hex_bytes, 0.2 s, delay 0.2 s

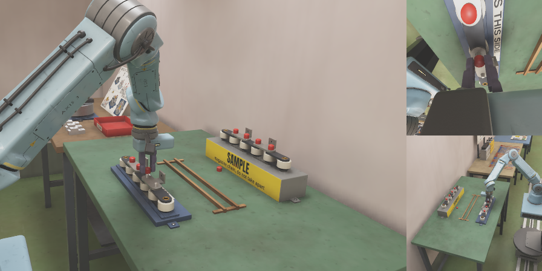R -140 368 934, 0 100 1, 88 0 48, 17. Base. Camera 454, 1 28 96, 100 -5 0

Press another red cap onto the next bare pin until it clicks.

7FE803839800800800FFF800800800
